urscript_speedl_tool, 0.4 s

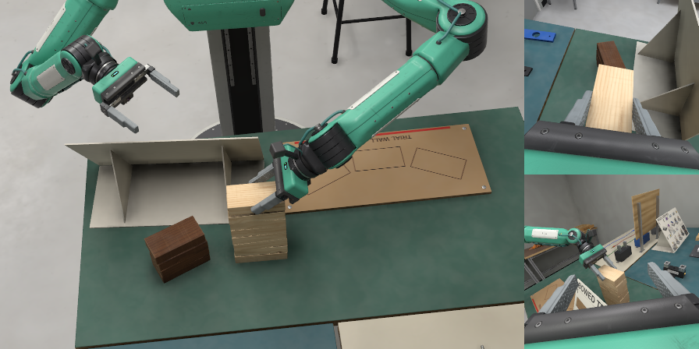R -283 1147 1075, 76 15 -63, -64 4 -77, 110. L -80 1302 961, -75 66 -7, -8 1 100, 60. Base. Camera 1516, -4 79 61, 100 5 0

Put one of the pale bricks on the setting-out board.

speedl(in_tool([0.000, 0.000, 0.000, 0.00, 0.00, 0.00]), a=5) # right
rq_move(0) # right
speedl(in_tool([-0.012, -0.018, -0.125, 0.29, 0.01, -0.25]), a=5) # left
rq_move(144) # left
set_base([0.000, 0.000, 0.000])
